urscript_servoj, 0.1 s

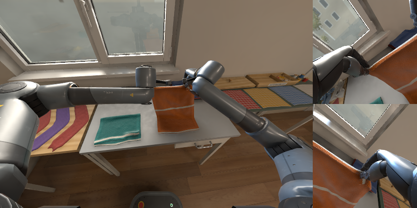R joints 38 52 -31 117 28 -74 50, 645 -176 1032, 29 2 -96, 95 7 29, 1, tips 17 38 125, 24 56 126, 6 55 126, -13 48 121. L joints 79 52 -78 116 32 -81 93, 623 33 1032, 30 3 -95, -95 -7 -30, 0, tips 14 -38 125, 24 -55 126, 6 -56 126, -13 -48 121. Torso joints 623. Base. Head 0 45. Camera 132 0 1381, 71 0 -71, 0 -100 0
servoj([0.6565, 0.9006, -0.5481, 2.0473, 0.4839, -1.2930, 0.8686]) # right
rq_move(252) # right
set_thumb([0.017, 0.038, 0.125]) # right
set_index([0.024, 0.056, 0.126]) # right
set_middle([0.006, 0.055, 0.126]) # right
set_ring([-0.013, 0.048, 0.121]) # right
servoj([1.3792, 0.9053, -1.3606, 2.0277, 0.5601, -1.4167, 1.6257]) # left
rq_move(254) # left
set_thumb([0.014, -0.038, 0.125]) # left
set_index([0.024, -0.055, 0.126]) # left
set_middle([0.006, -0.056, 0.126]) # left
set_ring([-0.013, -0.048, 0.121]) # left
set_torso([0.623])
set_base([0.000, 0.000, 0.0000])
set_head([-0.0017, 0.7861])

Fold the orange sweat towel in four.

servoj([0.6741, 0.8593, -0.5864, 1.9522, 0.4380, -1.2219, 0.8576]) # right
rq_move(255) # right
set_thumb([0.019, 0.063, 0.115]) # right
set_index([0.023, 0.041, 0.120]) # right
set_middle([0.006, 0.046, 0.122]) # right
set_ring([-0.012, 0.048, 0.121]) # right
servoj([1.3586, 0.8762, -1.3874, 1.9399, 0.5114, -1.3499, 1.6197]) # left
rq_move(255) # left
set_thumb([0.019, -0.064, 0.115]) # left
set_index([0.023, -0.039, 0.120]) # left
set_middle([0.006, -0.046, 0.121]) # left
set_base([0.000, 0.000, 0.0005])
set_head([-0.0041, 0.7872])
